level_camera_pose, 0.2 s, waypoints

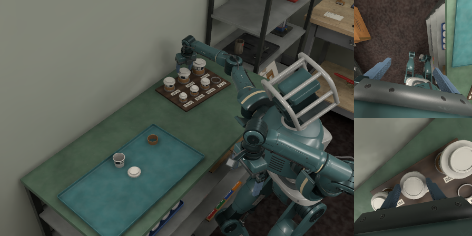R 71 1330 1872, -9 98 20, 90 0 43, 66. L 242 994 806, 0 100 0, -44 0 90, 110. Base. Camera 1422, 2 67 74, 100 -2 0
R518832718491598520590500543066 L560748452500600500456500590110 B500500500

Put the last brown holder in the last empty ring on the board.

R518829717
